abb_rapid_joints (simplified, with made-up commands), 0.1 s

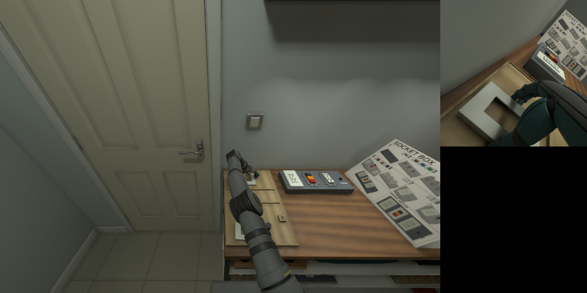R joints -21 76 -41 35 2 73 102, 658 -18 22, 15 0 -99, 0 -100 0, 68, tips 13 -2 104, 20 79 105, 6 78 105. Torso joints 536. Base. Camera 28 159 677, 82 0 -57, 0 -100 0
MoveAbsJ [-21.4,75.5,-41.3,35.2,2.2,72.6,101.9], v10, fine, tool0;
g_MoveTo 68.1;
Set_thumb [12.8,-2.2,104.4];
Set_index [20.2,78.7,105.2];
Set_middle [5.6,78.2,104.8];
Set_torso [536.2];
Set_base [0.0,0.0,0.0];

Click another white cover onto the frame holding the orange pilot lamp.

MoveAbsJ [-21.4,75.1,-41.2,35.2,2.3,72.9,101.7], v20, fine, tool0;
g_MoveTo 52.9;
Set_thumb [12.8,6.8,105.4];
Set_index [20.2,74.7,106.2];
Set_middle [5.6,76.2,105.8];
Set_base [0.0,0.2,0.0];
